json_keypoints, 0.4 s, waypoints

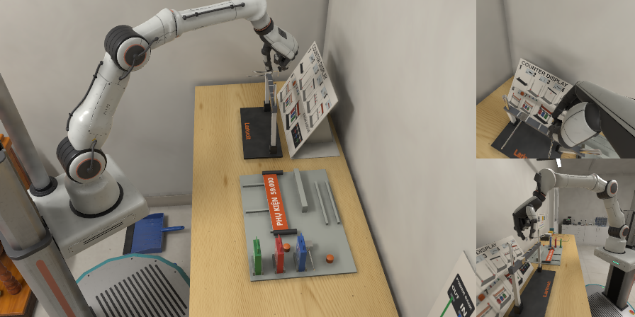R 795 -4 314, -4 27 -96, 84 -51 -18, 5, tips 18 50 176, 23 90 177, 9 64 89, -14 61 79, -31 59 72. Base. Camera -112 -1056 1168, 42 60 -68, 80 -60 -3
{"arm": {"points": [800.7, -36.5, 429.3, 784.9, 2.9, 316.3, 806.1, -10.2, 311.6], "thumb": [18.4, 50.3, 175.8], "index": [22.8, 90.1, 177.3], "middle": [9.4, 63.7, 89.0], "ring": [-14.3, 61.0, 79.5], "little": [-31.3, 59.4, 72.1]}, "base": [0.0, 0.0, 0.000]}

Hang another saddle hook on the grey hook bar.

{"arm": {"points": [800.7, -25.5, 391.8, 789.3, 17.9, 280.0, 805.5, 6.8, 275.9], "thumb": [20.6, 66.2, 170.9], "index": [23.9, 75.2, 173.3], "middle": [9.5, 62.4, 89.9], "ring": [-14.6, 61.1, 79.4], "little": [-30.6, 59.0, 72.6]}, "base": [-0.2, 0.2, 0.000]}
